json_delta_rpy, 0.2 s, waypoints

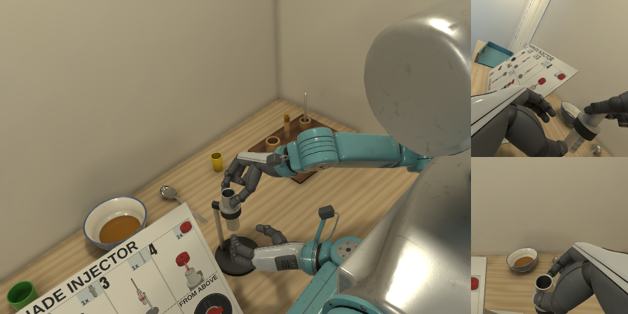R 481 -19 216, 21 67 -72, 96 -29 1, 15, tips 16 25 124, 15 65 125, 6 45 62. L 408 5 160, 92 -23 -31, -25 -97 0, 44, tips 15 -17 124, 24 -76 126, 6 -76 125. Base. Camera -16 375 857, 58 -49 -65, -71 -70 -10

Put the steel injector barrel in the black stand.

{"right": {"position": {"x": 0.0, "y": -0.2, "z": 0.2}, "rotation": {"roll": 0.0, "pitch": 0.0, "yaw": -0.1}, "grip": 0.17, "thumb": {"thumb_x": -0.1, "thumb_y": -1.8, "thumb_z": 0.1}, "index": {"index_x": 0.0, "index_y": 1.6, "index_z": 0.2}, "middle": {"middle_x": 0.0, "middle_y": 0.0, "middle_z": -0.1}}, "left": {"position": {"x": -0.1, "y": -0.1, "z": 0.1}, "grip": 0.45, "thumb": {"thumb_x": 0.2, "thumb_y": -0.2, "thumb_z": 0.0}, "index": {"index_x": 0.0, "index_y": 0.4, "index_z": 0.0}, "middle": {"middle_x": 0.3, "middle_y": -0.8, "middle_z": 0.0}}, "base": {"forward": 0.0, "left": 0.1, "turn_left": 0.0}}
